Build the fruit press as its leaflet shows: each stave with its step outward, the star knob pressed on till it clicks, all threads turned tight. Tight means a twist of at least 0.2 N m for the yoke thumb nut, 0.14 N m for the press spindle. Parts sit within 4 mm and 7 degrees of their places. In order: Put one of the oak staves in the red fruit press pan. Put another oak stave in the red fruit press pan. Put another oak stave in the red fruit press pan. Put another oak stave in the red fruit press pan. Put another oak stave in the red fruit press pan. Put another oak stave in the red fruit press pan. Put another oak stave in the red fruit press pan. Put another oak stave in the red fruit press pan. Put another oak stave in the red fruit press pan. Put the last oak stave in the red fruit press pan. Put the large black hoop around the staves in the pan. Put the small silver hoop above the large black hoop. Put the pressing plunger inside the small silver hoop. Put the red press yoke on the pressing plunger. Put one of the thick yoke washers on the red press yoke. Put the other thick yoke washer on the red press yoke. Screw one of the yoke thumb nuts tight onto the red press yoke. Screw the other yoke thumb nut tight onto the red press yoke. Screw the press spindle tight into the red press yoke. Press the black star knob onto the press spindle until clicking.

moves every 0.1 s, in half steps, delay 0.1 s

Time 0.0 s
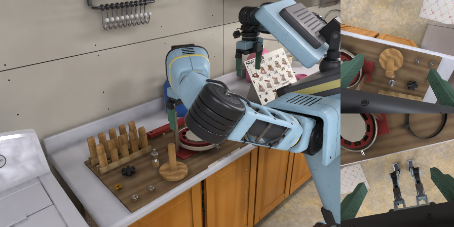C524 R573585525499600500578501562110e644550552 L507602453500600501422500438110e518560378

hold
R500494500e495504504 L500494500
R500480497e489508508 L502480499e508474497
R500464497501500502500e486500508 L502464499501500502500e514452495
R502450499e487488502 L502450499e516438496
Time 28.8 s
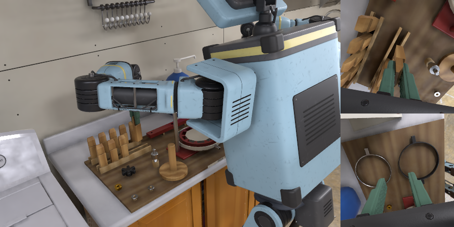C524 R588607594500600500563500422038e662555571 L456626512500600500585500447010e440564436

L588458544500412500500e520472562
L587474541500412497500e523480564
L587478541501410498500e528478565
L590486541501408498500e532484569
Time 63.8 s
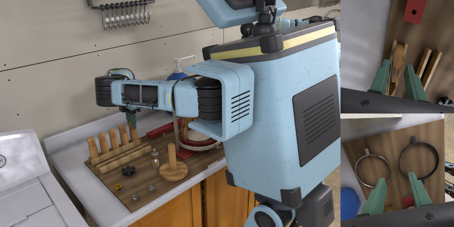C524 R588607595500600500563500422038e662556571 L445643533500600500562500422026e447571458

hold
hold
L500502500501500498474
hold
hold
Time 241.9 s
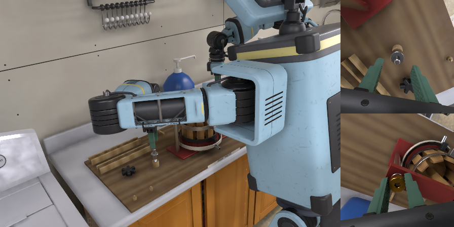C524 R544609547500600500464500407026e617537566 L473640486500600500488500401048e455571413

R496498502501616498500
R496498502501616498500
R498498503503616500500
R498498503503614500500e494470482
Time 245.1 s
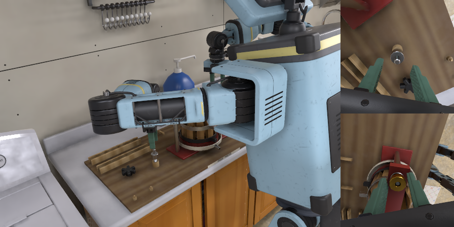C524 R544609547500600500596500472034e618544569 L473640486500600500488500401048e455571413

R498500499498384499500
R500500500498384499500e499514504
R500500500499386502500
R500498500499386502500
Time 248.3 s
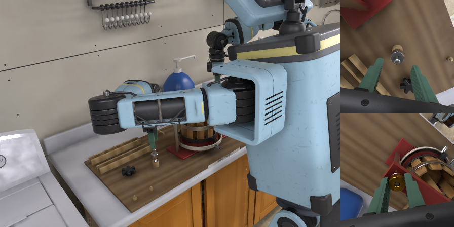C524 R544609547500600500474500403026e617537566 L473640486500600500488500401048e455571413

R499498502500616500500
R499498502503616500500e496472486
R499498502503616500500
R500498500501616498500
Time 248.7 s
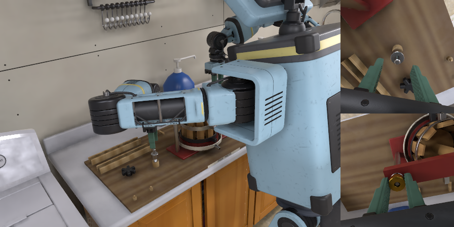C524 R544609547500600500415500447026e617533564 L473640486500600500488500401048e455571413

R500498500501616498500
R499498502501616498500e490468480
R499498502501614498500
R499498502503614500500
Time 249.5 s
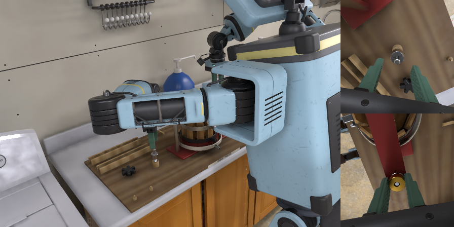C524 R544610547500600500440500580026e614522557 L473640486500600500488500401048e455571413

hold
R499498502500450500508
R499498502500402500500
R499498502500384500500e507530521
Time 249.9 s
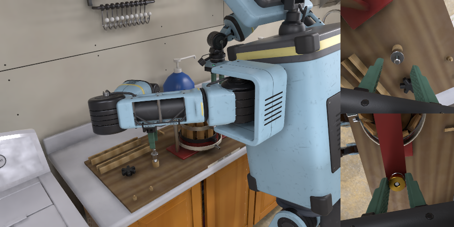C524 R544609547500600500417500555034e615525559 L473640486500600500488500401048e455571413

R500502500498382499500
R501502498497382500500e503526515
R501502498499384502500
R500500500499384502500
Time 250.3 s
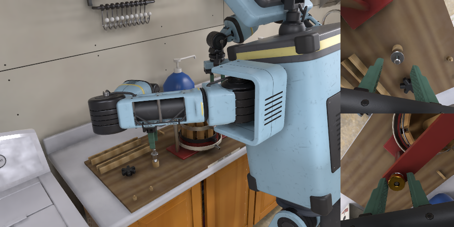C524 R544609547500600500402500482034e616530562 L473640486500600500488500401048e455571413

R500500500500384500500
R498500499500384500500e500522510
R498500499499384502500
R500500500499384502500
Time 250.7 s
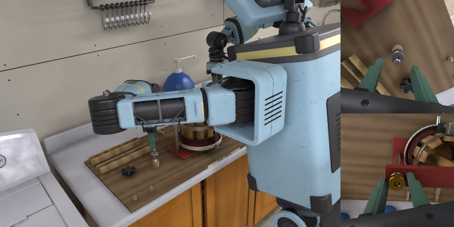C524 R544609547500600500459500409034e617536566 L473640486500600500488500401048e455571413

R502502501500384500500e501520508
R500500500500384500500
R498500499497384500500
R500500500498384499500e502518507
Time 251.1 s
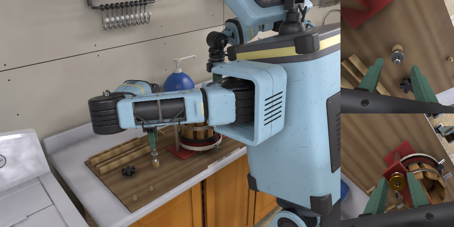C524 R544609547500600500533500406034e618540567 L473640486500600500488500401048e455571413

R500500500500384500500
R500500500499384502500
R500502500497384500500e503514505
R500500500500384500500
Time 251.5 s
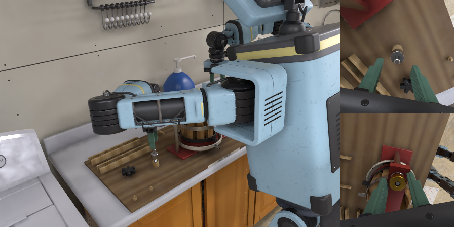C524 R544609547500600500597500475034e618545569 L473640486500600500488500401048e455571413

R498498499500384500500
R501500498498384499500
R500500500498384499500e500512503
R500502500499384502500
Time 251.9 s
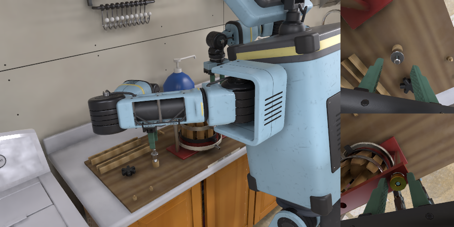C524 R544609547500600500588500548034e618548570 L473640486500600500488500401048e455571413

R500500500499392502500
R500502500500432500500
R499500502500474500500
hold
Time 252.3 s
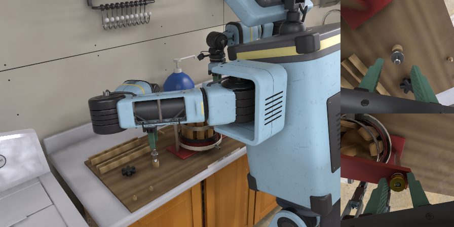C524 R544609547500600500543500590034e618551570 L473640486500600500488500401048e455571413

hold
R501500498500550500489e500486497
R500500500501598498500
R500498500501614498500
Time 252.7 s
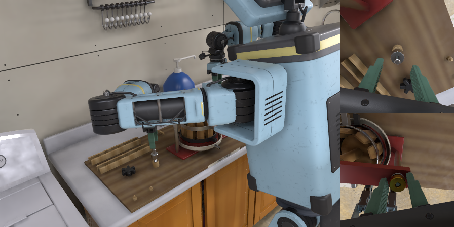C524 R544609547500600500563500578027e618550570 L473640486500600500488500401048e455571413

R498500499500616500500
R498500499502616501500e501482496
R498500499503616500500
R498500499501616498500
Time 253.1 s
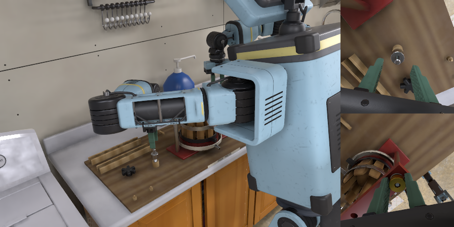C524 R544609547500600500600500503026e618547570 L473640486500600500488500401048e455571413

R498498499500618500500e499482494
R497498498502618501500
R497498498502616501500
R497498498500616500500e496480492
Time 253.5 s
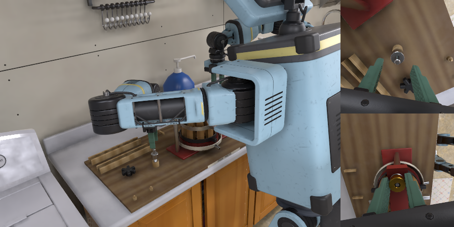C524 R544609547500600500558500419026e618542568 L473640486500600500488500401048e455571413

R497498500500610500500
R497498500502584501500
R497498500502556501500
R497498500500542500500
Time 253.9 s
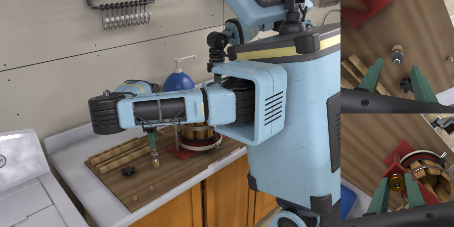C524 R544610547500600500502500400026e618540567 L473640486500600500488500401048e455571413

R497498500500538500500
R497498500500538500500
R497498500502544501500e498484493
R497498500503570500500
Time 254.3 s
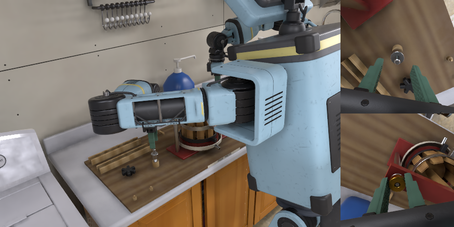C524 R544610547500600500468500405026e618537566 L473640486500600500488500401048e455571413

R497498500501600498500
R499498502500614500500
R499498502502616501500e496474486
R500498500503616500500
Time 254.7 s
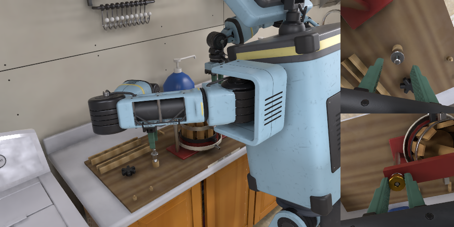C524 R544610547500600500410500456026e617533564 L473640486500600500488500401048e455571413

R500498500501612498500
R500500500500486500500 L500500500
hold
hold
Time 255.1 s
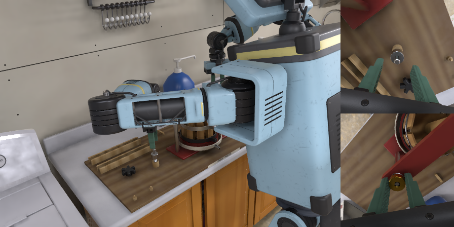C524 R544609547500600500403500475026e617531563 L473640486500600500488500401048e455571413

hold
hold
R499500502500498500490
hold
hold
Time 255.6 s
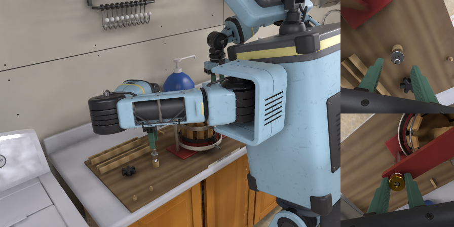C524 R544609547499600500405499470025e617533564 L473640486500600500488500401048e455571413

hold
R499500502500502500500
R499500502500514500500
R499500502500530500500e496486492
R499500502500538500500
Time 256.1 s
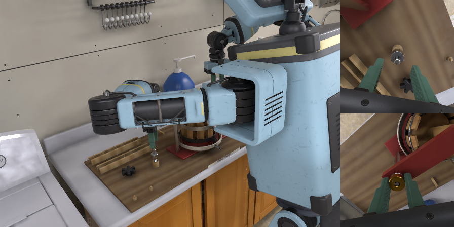C524 R544610547499600500402499479025e617531563 L473640486500600500488500401048e455571413

R499500502501538498500
R500500500501526498500
R500500500500512500500
hold
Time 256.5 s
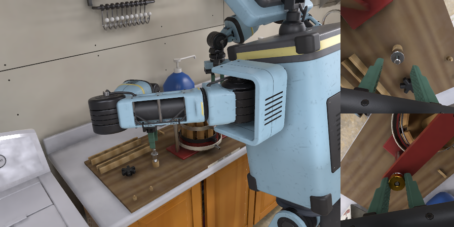C524 R544610547500600500400500496025e616530563 L473640486500600500488500401048e455571413

hold
R500500500500502500511
hold
hold
hold
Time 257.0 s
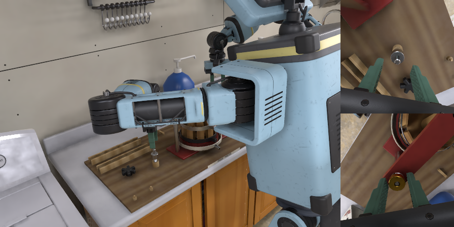C524 R544610547500600500400500497036e616530562 L473640486500600500488500401048e455571413

hold
hold
R502482501500496500500 L494484501500508500500
R507464508500488500500 L484462500500518500500
R528450529500472500500 L472436501500538500500
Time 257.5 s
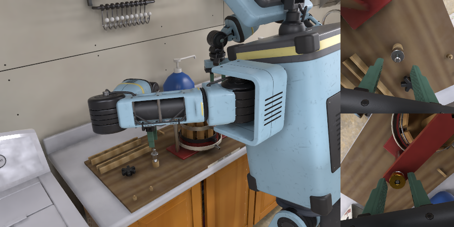C524 R545606548500600500400500494036e618529562 L471636487500600500482500402048e455570412

R549446551500456500500 L467428500499558502500
R564454568499444502500 L496450502499564502500
R569468575499436502500 L531490499500562500500
R572480577500432500500 L534540499500560500500
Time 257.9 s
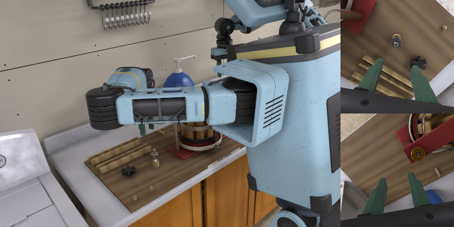C524 R557596561499600500410499456036e635531566 L471626486500600500441500419048e455566411

R570482579500430500500e573522507 L516574500500554500500e500522510
R572486580500430500500e570524505 L506570499500536500500
R572492580500430500500e562526503 L501544498500514500500
R570506579500434500500 L503518500
